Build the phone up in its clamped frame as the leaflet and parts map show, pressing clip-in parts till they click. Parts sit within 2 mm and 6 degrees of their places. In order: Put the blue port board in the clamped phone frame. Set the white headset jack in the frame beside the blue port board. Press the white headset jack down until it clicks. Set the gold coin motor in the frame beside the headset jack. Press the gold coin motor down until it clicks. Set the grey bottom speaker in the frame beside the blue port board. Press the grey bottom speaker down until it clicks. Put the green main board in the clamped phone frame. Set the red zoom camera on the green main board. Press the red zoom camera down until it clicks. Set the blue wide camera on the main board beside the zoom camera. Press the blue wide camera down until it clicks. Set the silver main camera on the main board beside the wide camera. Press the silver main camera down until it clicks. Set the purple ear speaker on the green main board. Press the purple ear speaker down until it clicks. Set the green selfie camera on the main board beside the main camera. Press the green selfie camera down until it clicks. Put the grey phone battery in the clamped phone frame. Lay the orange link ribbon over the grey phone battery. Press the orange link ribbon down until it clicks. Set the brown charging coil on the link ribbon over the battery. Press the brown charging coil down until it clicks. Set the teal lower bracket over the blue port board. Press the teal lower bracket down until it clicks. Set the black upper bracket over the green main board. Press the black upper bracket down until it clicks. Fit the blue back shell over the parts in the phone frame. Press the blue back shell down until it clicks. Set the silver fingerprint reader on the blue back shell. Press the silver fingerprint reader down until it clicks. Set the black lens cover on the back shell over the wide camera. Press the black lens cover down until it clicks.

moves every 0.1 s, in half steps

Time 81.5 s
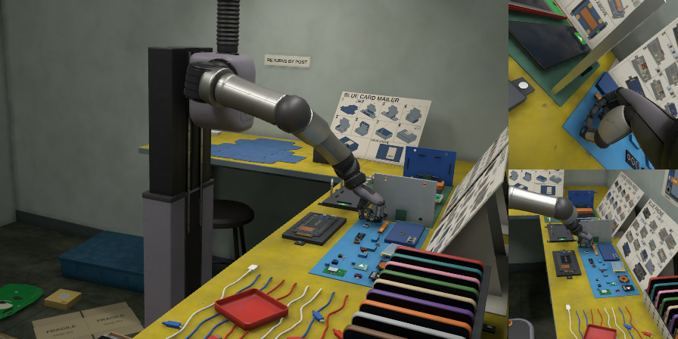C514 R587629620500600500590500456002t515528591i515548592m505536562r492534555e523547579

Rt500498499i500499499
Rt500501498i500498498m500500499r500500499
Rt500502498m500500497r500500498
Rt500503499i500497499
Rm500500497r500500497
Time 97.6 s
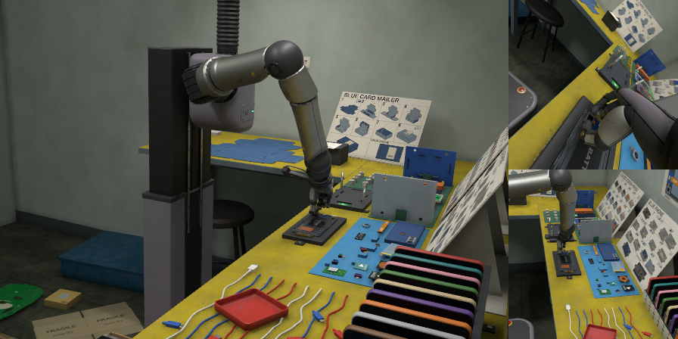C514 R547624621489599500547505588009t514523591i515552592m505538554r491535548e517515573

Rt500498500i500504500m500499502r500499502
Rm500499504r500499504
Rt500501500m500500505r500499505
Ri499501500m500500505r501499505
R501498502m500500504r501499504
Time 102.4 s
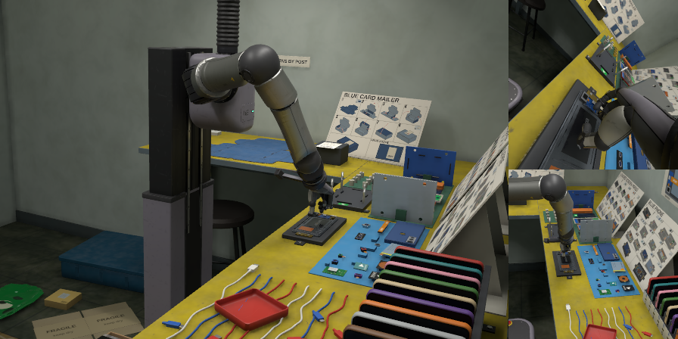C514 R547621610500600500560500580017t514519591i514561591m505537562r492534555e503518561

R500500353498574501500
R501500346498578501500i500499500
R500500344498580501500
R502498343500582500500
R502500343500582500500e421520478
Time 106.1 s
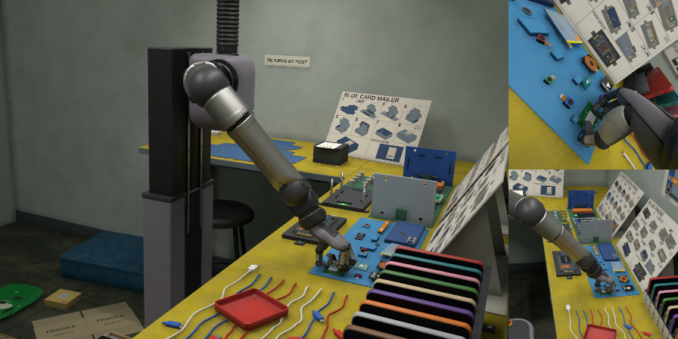C514 R548628534500600500591500458011t514522590i515556591m505537562r492534556e476530550

Rt500502500i500495500
Rt500502500i500495500
Rt499500500i500499500
Rt500501499i500498499m500500499r500500499
Rt500502498i501497498m500500497r500500497
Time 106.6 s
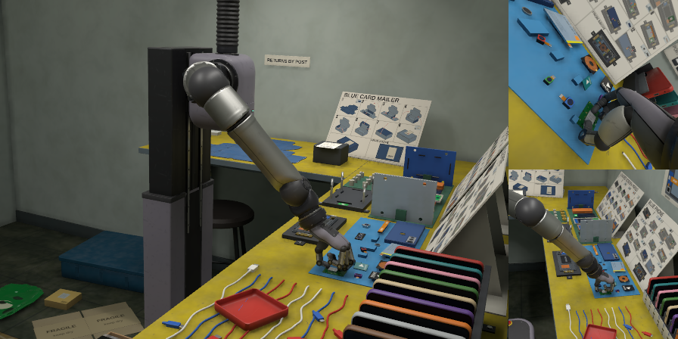C514 R548628534500600500591500458008t514524590i515552592m505537562r492534555e476530550

hold
Rt501504498i501495498m500500497
Rt500504499m500500497r500500498
Rr500500498
Rm500500497r500500498
hold
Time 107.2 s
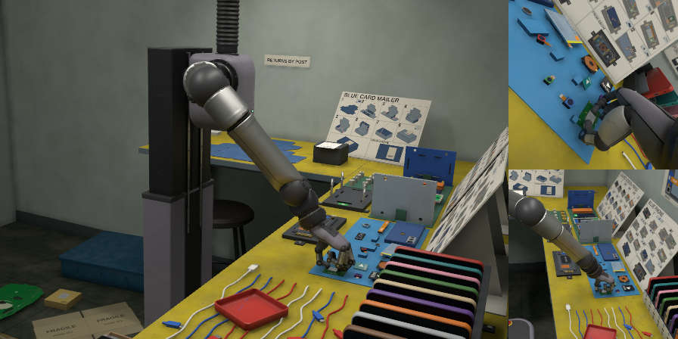C514 R548628534500600500591500458008t514524591i515552592m505537557r492534551e476530550

R500496500m500500497r500500498
R500488500e488496499
R499476503e488488499
R498462505
R496462522r500501499
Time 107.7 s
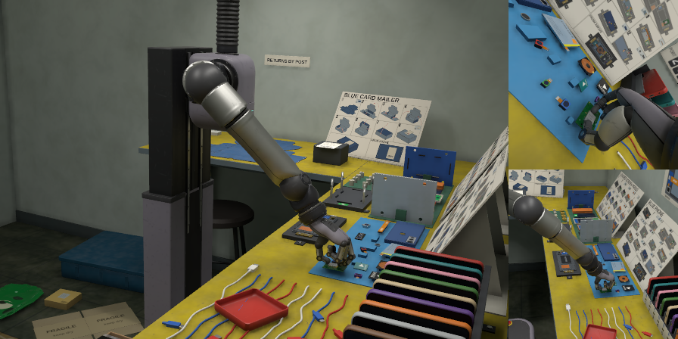C514 R548624534500600500591500458008t514524591i515552592m505537554r492534549e474528550

R493470547
R487484579
R480492612
R476496635
R472496650
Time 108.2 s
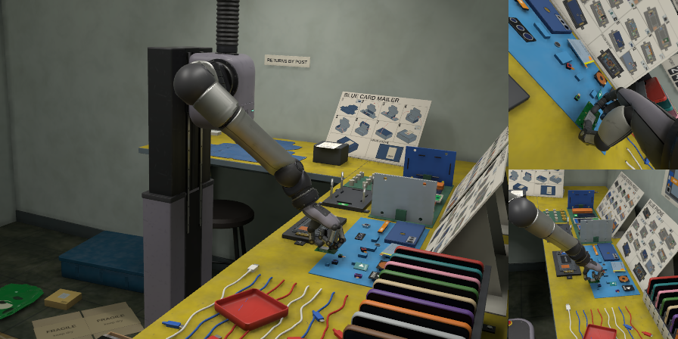C514 R545622553499600500591501458008t514524591i515552592m505537554r492535548e468528549

R472496654e499524498
R471498655500502500500
R473498652
R474498644
R478500622
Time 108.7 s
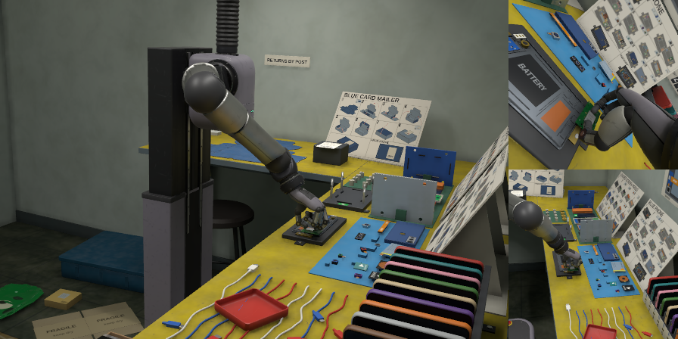C514 R540622580499600500591500457008t514524591i515552592m505537554r492535548e474533549

R483504592
R489506557
R495506530502500499500
hold
R498502505
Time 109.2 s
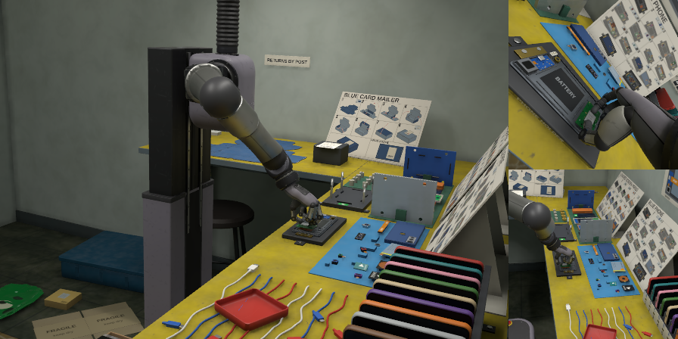C514 R537623593500600500590500457008t514524591i515552592m505537554r492535548e482535551

hold
hold
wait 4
R501502502501502497500
R501504502502502495500
R501506502504502495500
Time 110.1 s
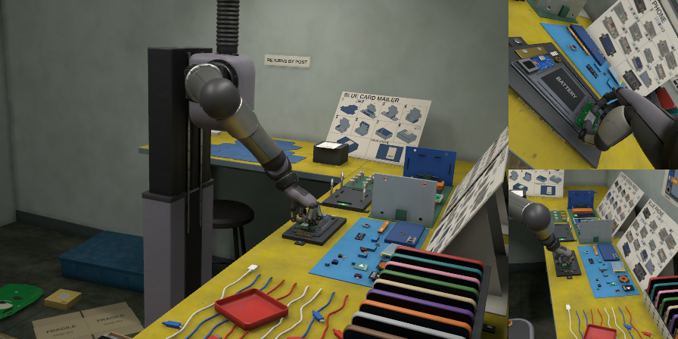C514 R537623593501600501590499457008t514524591i515552592m505537554r492535548e482536551

R501506502
hold
R501504502
hold
R499502503t500503498i500497499r500501500
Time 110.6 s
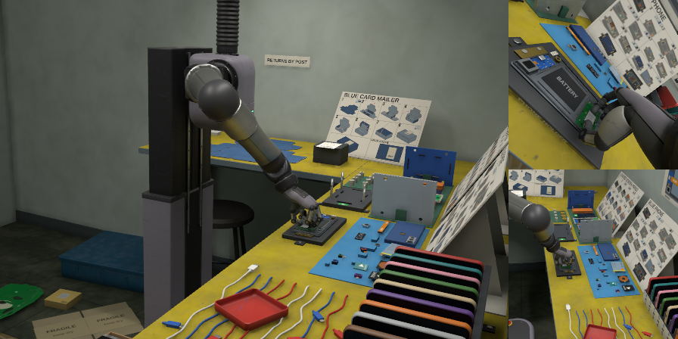C514 R538624593502600503590499456008t514524591i515552592m505537554r492535548e481537551

Rt500501500i500499500r500501500
Rt500499500i500501500r500499500
Rt500497500i500502500r500499500
Rt500496501i500504500
Rt500498500i500504500m500500501r500500501
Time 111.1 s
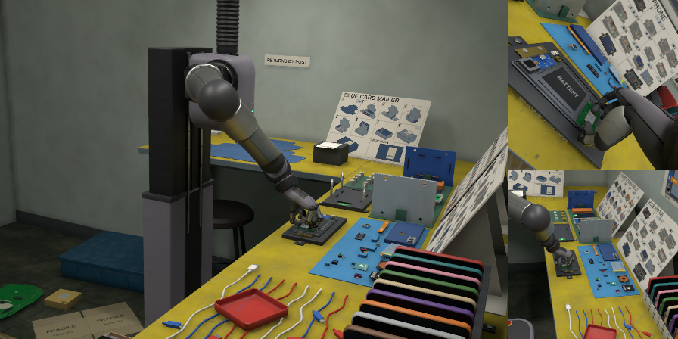C514 R537624593502600503590499456012t514521591i515555592m505537554r492535548e481537551

Rm500500504r500499504
Rt500501499m500500505r500499505
Ri499501500m500500505r500499505
R501494502m500500504
R501490502m500500503r500500502e490500498
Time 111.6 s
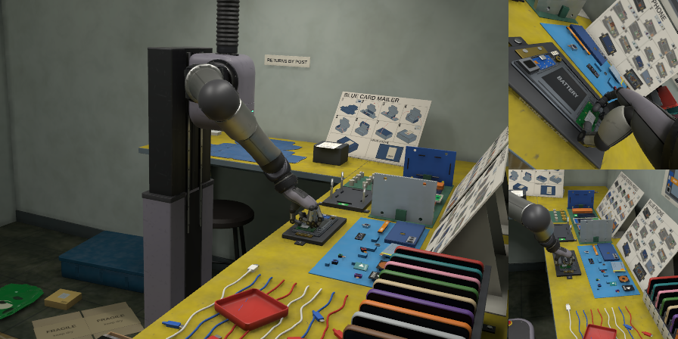C514 R537624593502600503590499457012t514522590i514557592m505537561r492533554e481537551

R500486500498500501500
R499486498495500503500
R499486498496500505500m500500501r500500501
hold
R500492500
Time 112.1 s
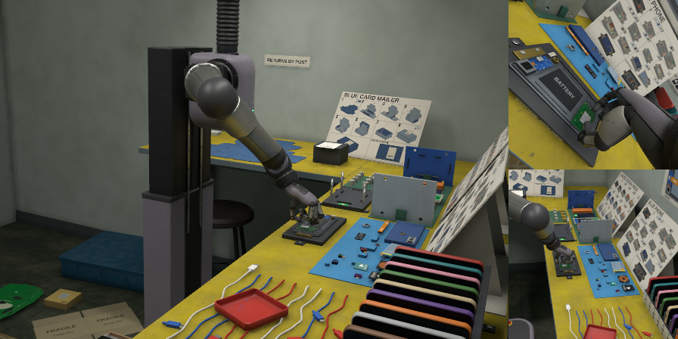C514 R537622592500600501590500457012t514522590i514557592m505537562r492533555e480536550

R500496500498500501500
hold
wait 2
R507496496t500502499i500498499
R517492489500498500500t500504499i501495498m500500498r500500498
R541488467500496500500t500501500i500498499m499500500r500501500
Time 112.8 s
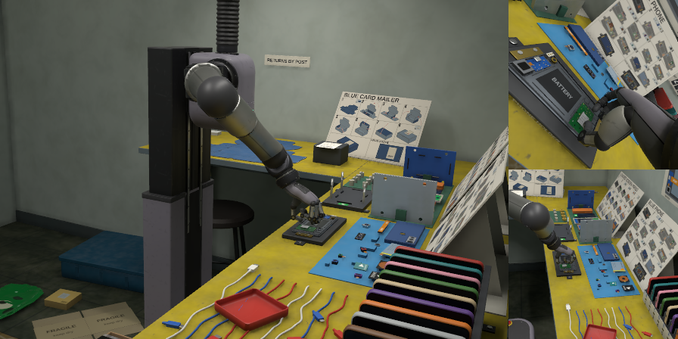C514 R538621591500600500590500457010t514523590i514556591m505537562r492533555e480535550

R569486446500492500500t500503499i500497499m500500498r500501498
R595486423500490500500t500499501i500501501m500500501r500500501e516474505
R611492410500490500500
R617500405500488500500t500499501
R616510406499488498500
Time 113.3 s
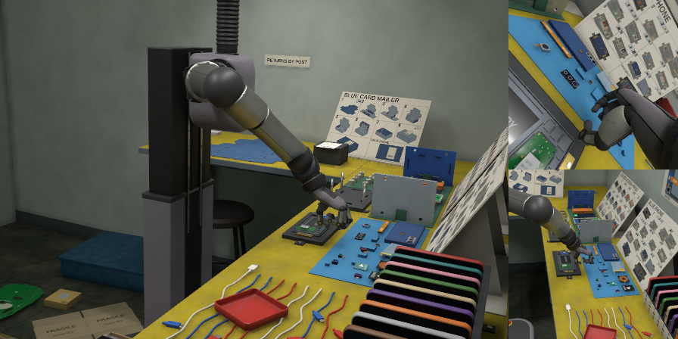C514 R556620577499600500593501463009t514524591i515555591m505537562r492534555e485530551

R599518421499490498500
R577522440499492498500
R548520462
R526514480
R510508493
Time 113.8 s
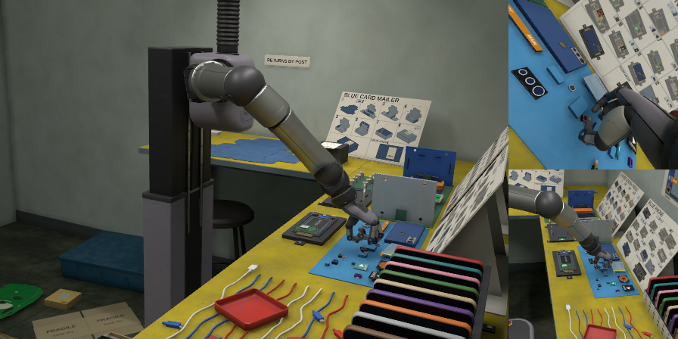C514 R570624565500600500595500468009t514524591i515555591m505537562r492534555e495529555

hold
hold
hold
hold
R498504501
R498508501
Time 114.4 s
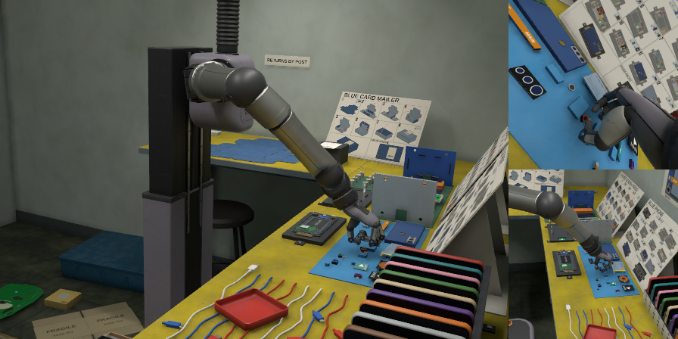C514 R571625564500600500595500468009t514524591i515555591m505537562r492534555e496530555

R498512501
R498514501e496520497
R498512501e496518497
R498510501e497510499
R496504500e496508497
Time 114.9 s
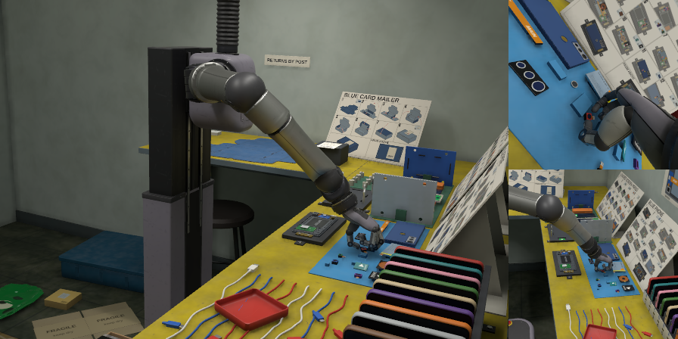C514 R571627564500600500595500468009t514524591i515555591m505537562r492534555e495533555

R494502501e495502498
R488500499
R487500500
R486498498
R488498499
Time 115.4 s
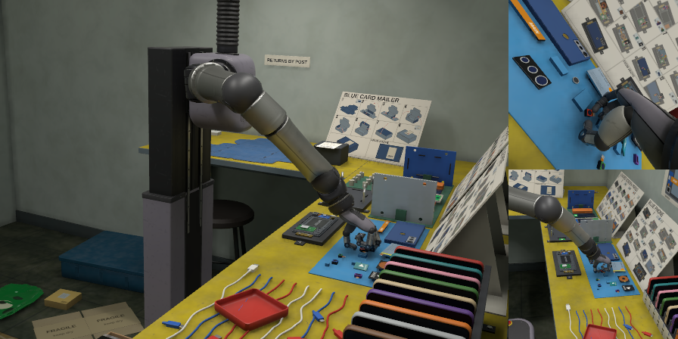C514 R569628563500600500595500468009t514524591i515555591m505537562r492534555e494533554

R491498500
hold
R504498503
R509498504
R511498508
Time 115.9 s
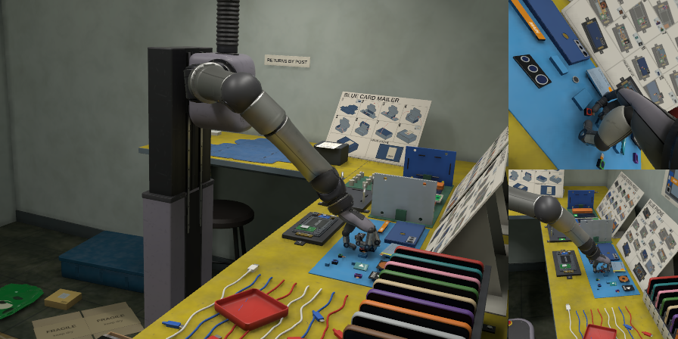C514 R568628563500600500595500468009t514524591i515555591m505537562r492534555e494533554

R510498511
hold
hold
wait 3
R499500503500496500500
R497500504500492500500
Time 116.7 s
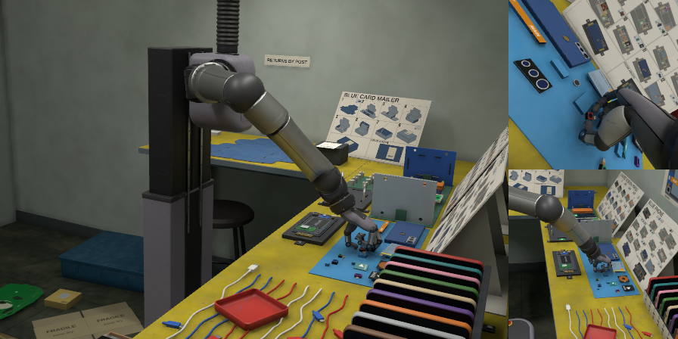C514 R569628564500600500595500468009t514524591i515555591m505537562r492534555e495533555

R492498502500484500500
R486498503500478500500
R481498503500472500500
R479498504500470500500
R481498503500472500500
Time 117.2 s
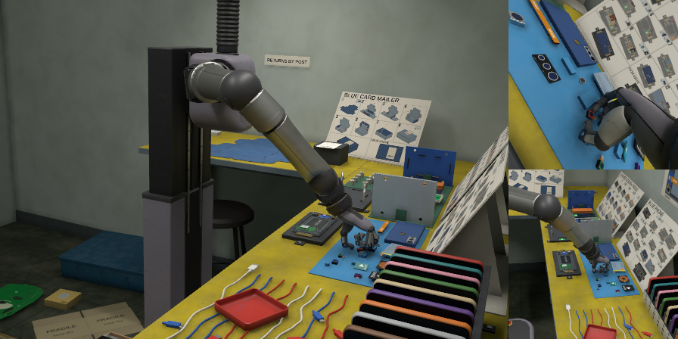C514 R567628565500600500598500483009t514524591i515555591m505537562r492534555e493531554

R481498503500476500500
R485498501
R488498502
hold
hold
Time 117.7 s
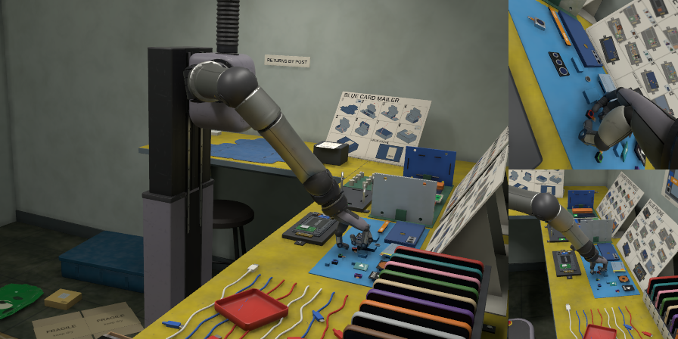C514 R564628565500600500600500493009t514524591i515555591m505537562r492534555e491530553

hold
hold
hold
R501498502
R505498504
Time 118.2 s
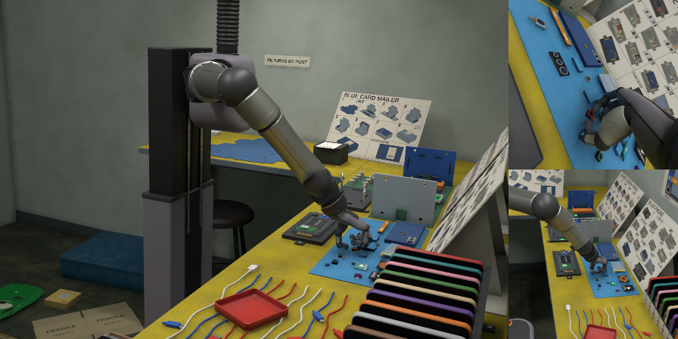C514 R564628565500600500600500493009t514524591i515555591m505537562r492534555e491530553

hold
R507500505
hold
hold
hold
